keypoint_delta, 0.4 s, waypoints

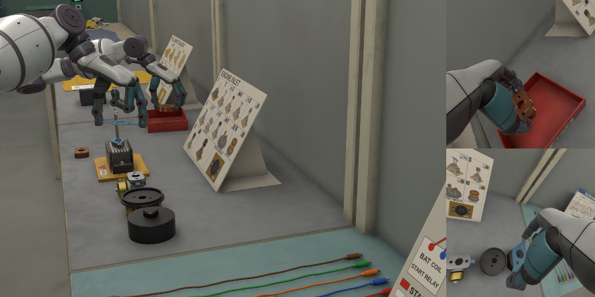R -258 374 1375, 0 100 0, 97 0 -24, 63, tips 21 1 153, 21 113 155, 9 56 78. L -232 548 2212, 0 100 0, -98 0 20, 61, tips 21 -17 153, 34 -98 155, 9 -98 155. Base. Camera 628, -1 31 95, 100 3 0

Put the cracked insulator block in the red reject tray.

R500500500515501496486501503t500508501i500491501m500500500 L499504499516501498487500504t501486499i498508499m500507499 B500500500
